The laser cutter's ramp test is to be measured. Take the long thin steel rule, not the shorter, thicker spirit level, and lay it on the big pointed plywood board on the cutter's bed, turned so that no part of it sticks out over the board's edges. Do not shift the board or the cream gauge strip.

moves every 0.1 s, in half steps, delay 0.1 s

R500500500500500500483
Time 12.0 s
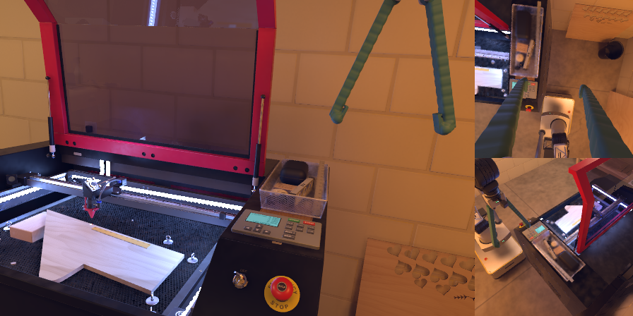C514 R583523426500600500596500471190e572452302

R499502510
R498506526502500499467
R500510550504500498500
R498512572506500499460
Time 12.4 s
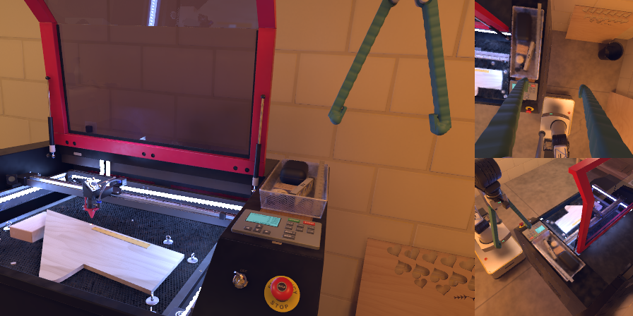C514 R582524429500600501596500471184e572452304

R497518589508500498460
R496520600510500497460
R497522607510500497461
R498522608511500499460
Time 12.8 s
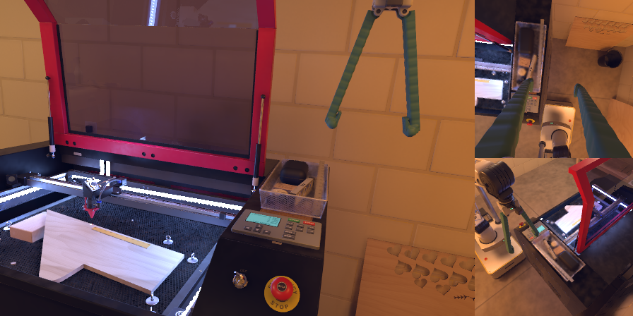C514 R582528449502600506596500471149e572456317

R498522608512498498463
R498520608512498498460
R496520609512500498464
R496520609512500498460
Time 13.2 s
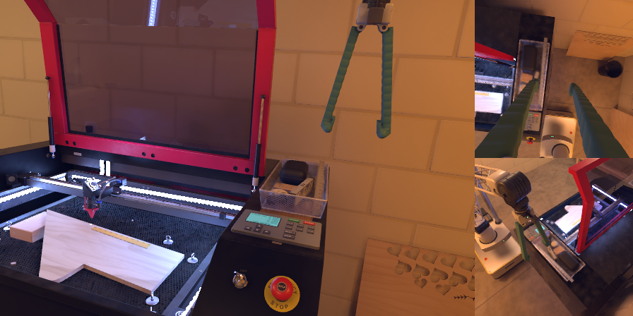C514 R581532472504599512596500472113e572463334

R495518608514500497465
R497522607512500498460
R497522607512500498466
R499524610511500496460
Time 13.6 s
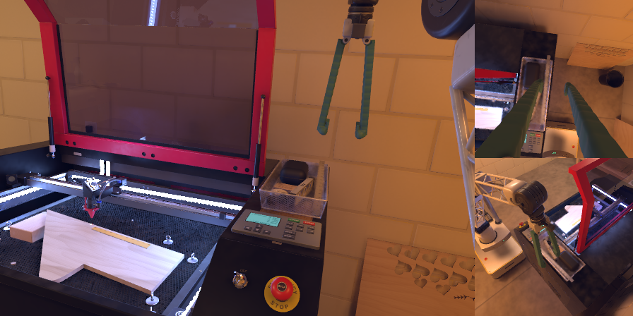C514 R581537495505598518596500472077e571472351

R500524607511500496468
R499532606512498498500
R501542600511498499500
R503550597510500497500
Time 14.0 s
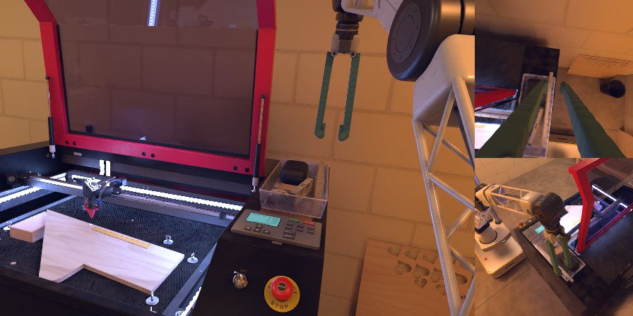C514 R580543517507597524596500472041e570484369

R506560586508500498500
R506558565
R507550546506500499500
R505540529
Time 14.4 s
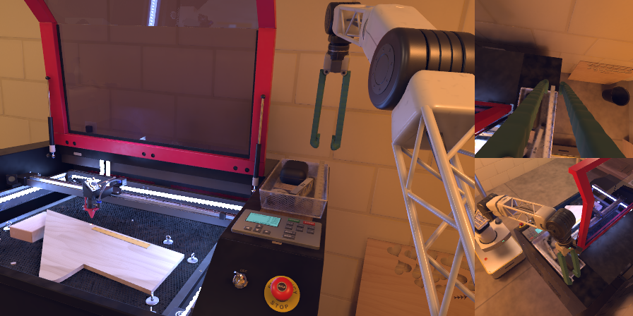C514 R582555534508596527596500472040e571495383

R504520511
R502510504
hold
hold
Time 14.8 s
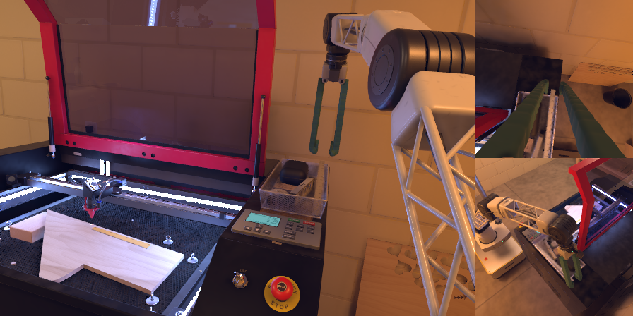C514 R582560537509595529596500472040e571495383

R501502497
R499512494
R498526492500500500494
R496540493
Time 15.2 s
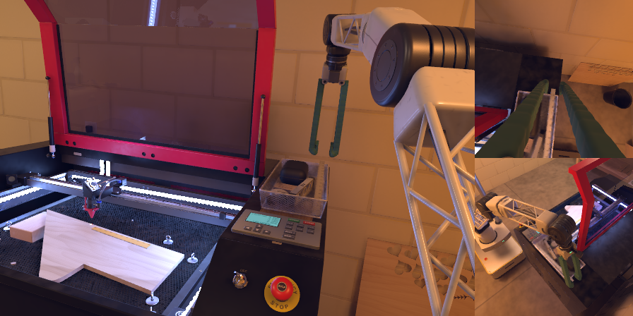C514 R582561536509595529596500472040e571494381

R498550496500500500490
R499544498
R500532500
R500516500
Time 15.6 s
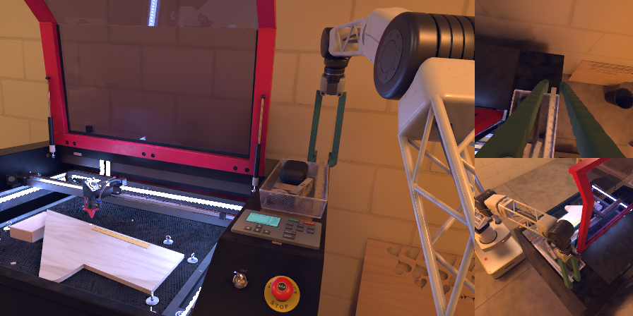C514 R582571535509595529596500472040e570491378

hold
hold
R500500500498500501470
hold
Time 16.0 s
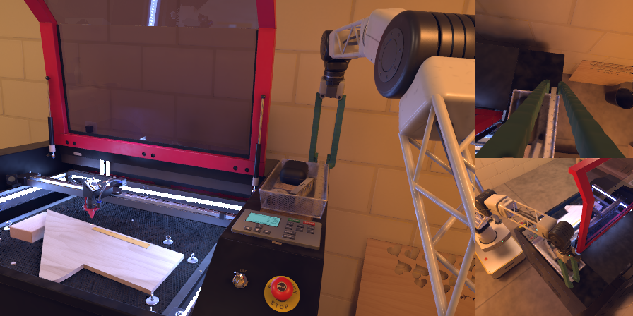C514 R582572535509595529596500472029e570490377

R500500500500500500500
hold
hold
hold
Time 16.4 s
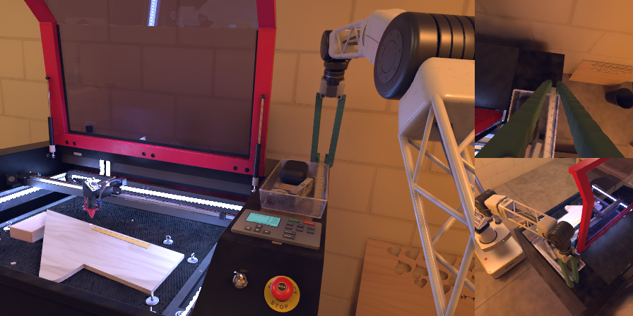C514 R581572535509595529596500472014e570491378

R500496500
R502484499
R502468499
R501452497
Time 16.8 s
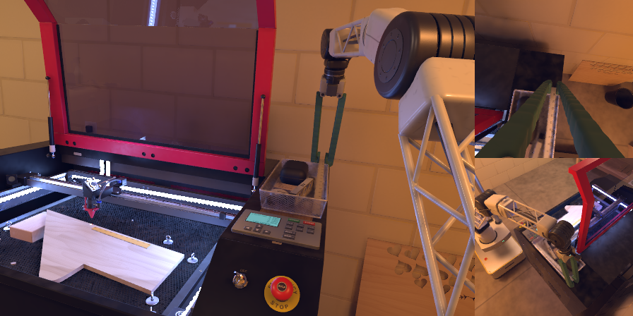C514 R582570535509595529596500472014e570491377

R497440495
R497434486
R495440478
R494454476
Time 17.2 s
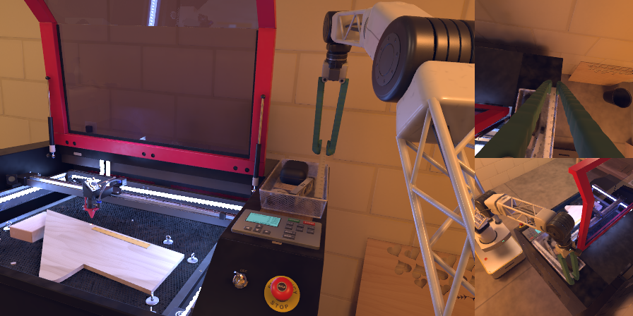C514 R581558533509595529596500472014e570492379

R494470481
R496486489
hold
hold
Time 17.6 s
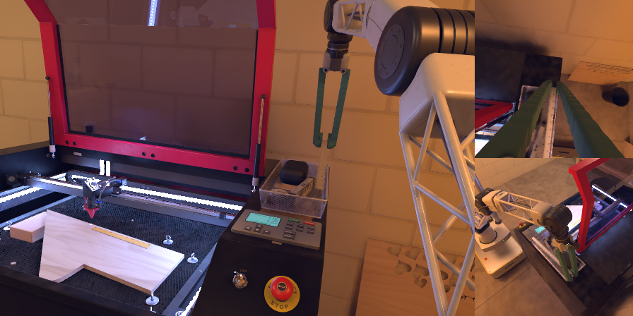C514 R580552530509595529596500472014e569489376

R502502499498500501500
R501500497
R494500485
R485498465498502501500
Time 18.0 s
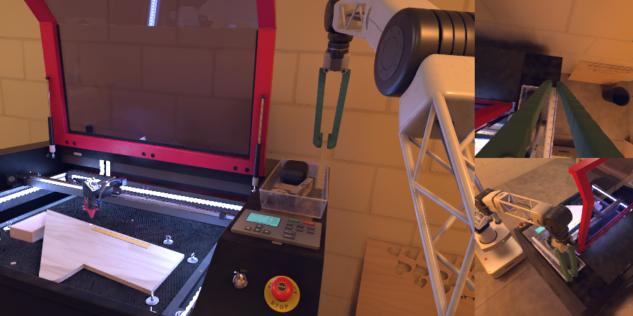C514 R580552530508595529596500472014e570490376

R474496441500504500500
R465494421500506500500
R458494404498506501500
R456496396496506502500
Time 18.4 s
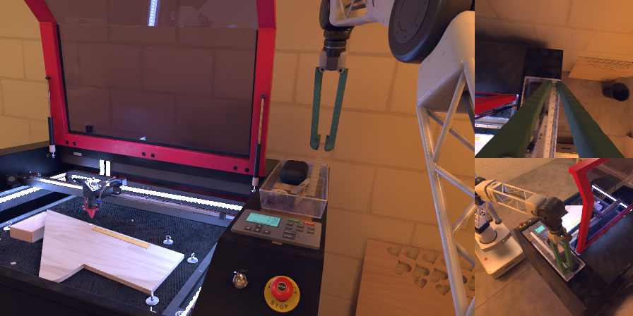C514 R574552516510595530595500469014e567478361

R454498395495506503500
R450498397495508503500
R445500400495510503500
R441502402495512503500
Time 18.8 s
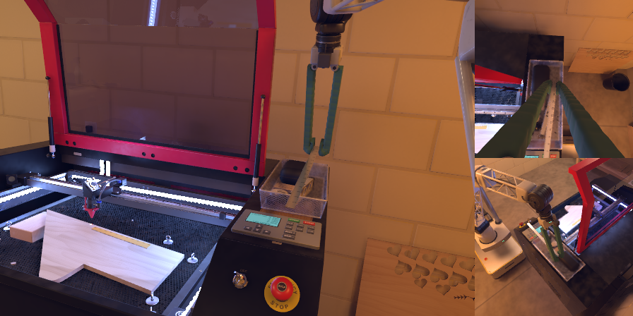C514 R565552497511595530593500464014e563465338

R434504406493516504500
R429506409493518504500
R428508414493520504500
R423510419496522505500
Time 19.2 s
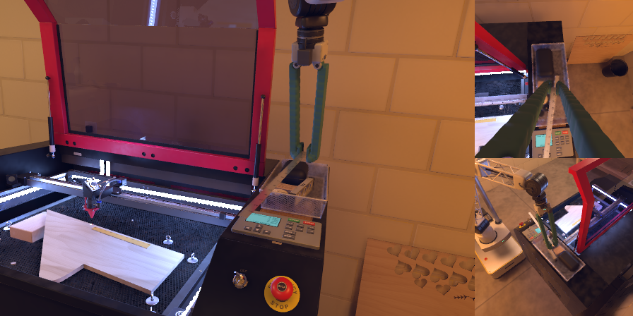C514 R549553474514595527588501452014e558458321

R419514424494524506500
R414514427494526506500
R410516433494530506500
R406518438494532506500
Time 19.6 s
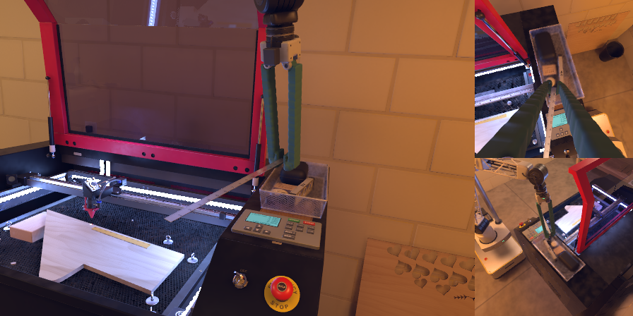C514 R532556458517596523577502436014e553455312

R403522444494532506500
R399522450494534506500
R398524456495536507500
R397524459495538507500
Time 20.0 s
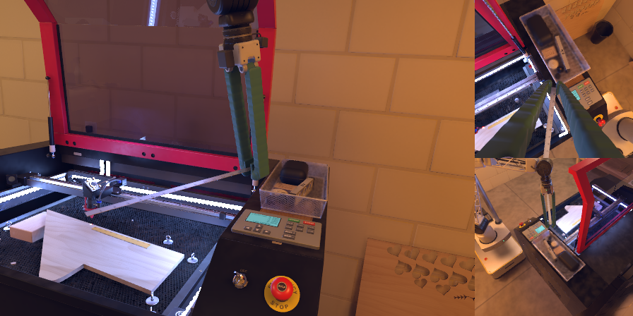C514 R513560448520596518561502421014e545456312

R396524461495538507500
R396526464497538506500
R396528464497538506500
R397530463495538507500
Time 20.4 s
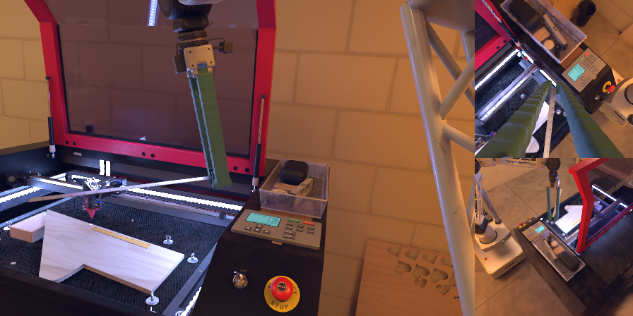C514 R489566438522597511533503406014e534460317

R404534466495538507500
R411542471497538506500
R417554475497538506500
R426562477497538506500
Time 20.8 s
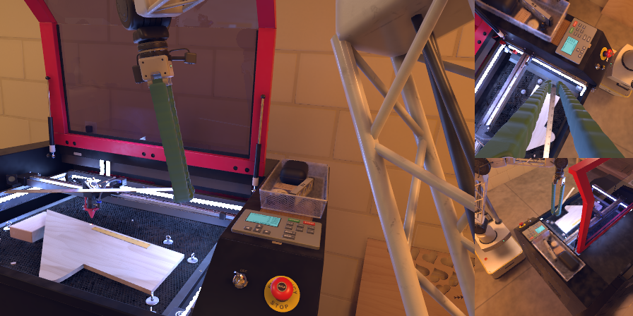C514 R470573432522597504508502400014e523465324

R437574485498538508500
R449586490498538508500
R464598497498538508500
R477606504498536505500
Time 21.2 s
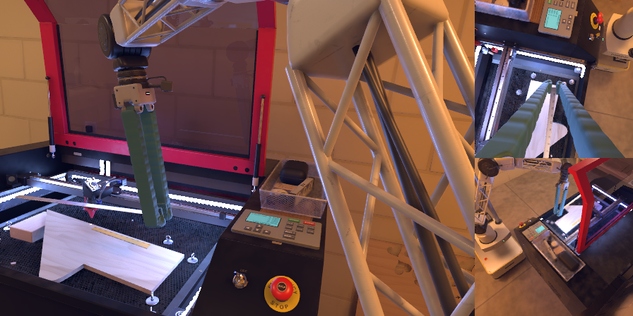C514 R455591428519598495476500403014e514471331

R485608506498532505500
R487604505498530505500
R489588506501524506500
R493572504502516504500
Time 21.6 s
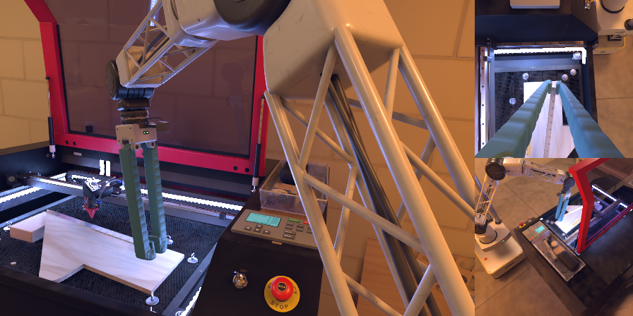C514 R452614430515598489453498412014e510477340

R496552502502508504500
R500538500
R500518500
hold
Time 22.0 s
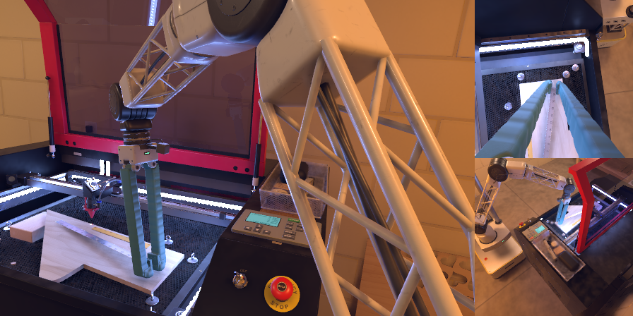C514 R451625430513598489449497414014e509479343

R502498499
hold
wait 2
R500504500
R502510499502502499516
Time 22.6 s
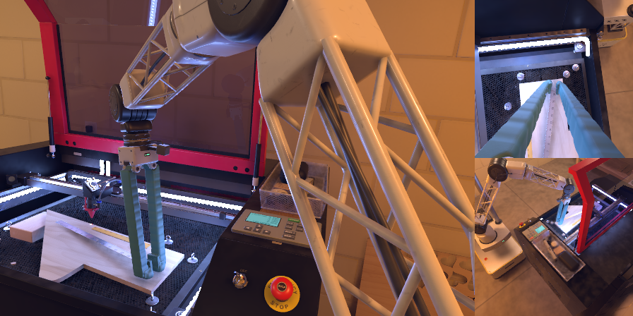C514 R451625430513598489449497414014e509479343

R502508499
R500504500500500500500
hold
hold
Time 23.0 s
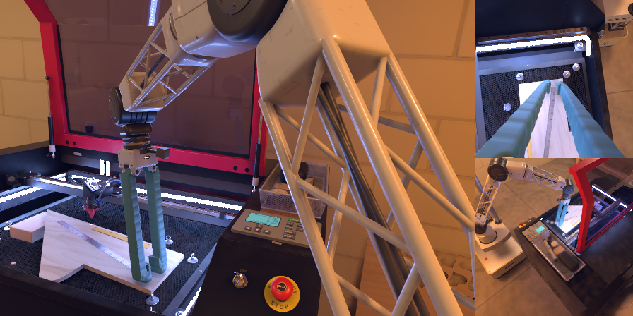C514 R451626430513599490449498414028e509479343

R500498500
R500496500500500500507
R500486500
R500470500500500500517
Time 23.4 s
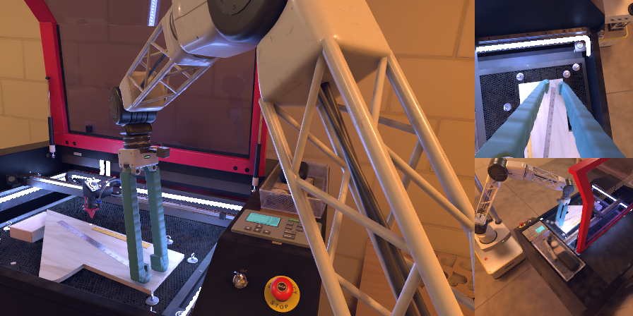C514 R451626430513599489449498414037e509479343

R500450500502500504500
R500434500503500505529
R498418501506500511500
R495414503507500512526
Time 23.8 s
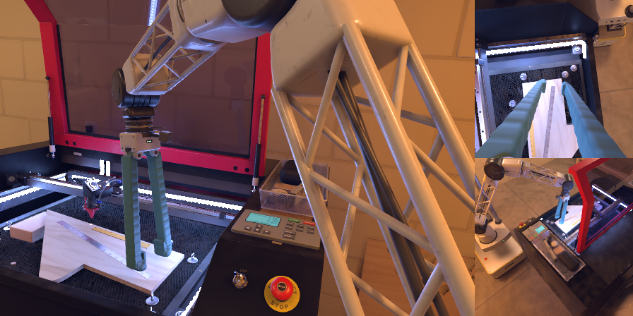C514 R451616430511599491449498414059e512476340

R495416503508500514500
R496432505507500512513
R498448501505500509500
R498466501503500505500
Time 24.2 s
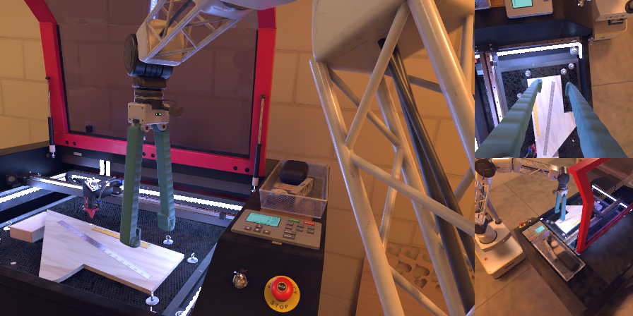C514 R450598431501600497449498414089e520469331

R498484501
hold
hold
hold
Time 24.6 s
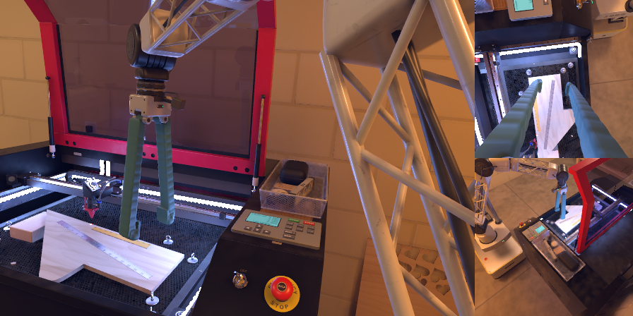C514 R450595431500600498449498414089e522467329

hold
hold
hold
hold
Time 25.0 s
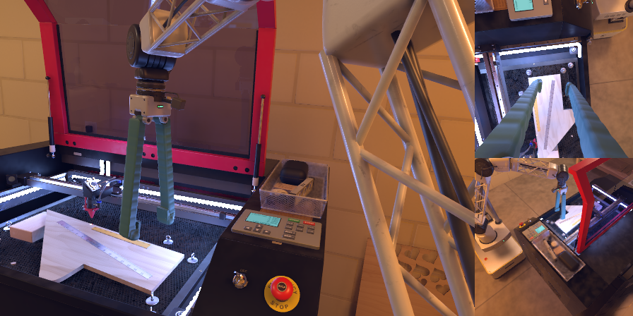C514 R450595431500600497449498414089e522467329

hold
hold
hold
hold
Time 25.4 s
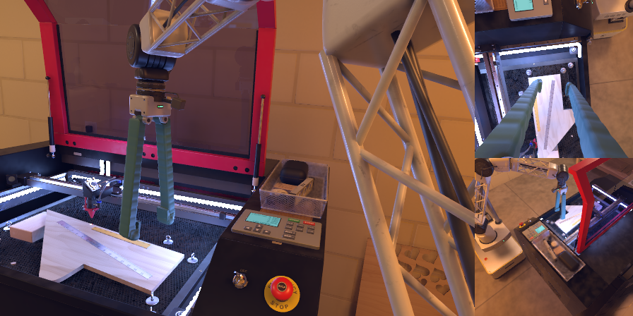C514 R450595431500600497449498414089e522467329

done
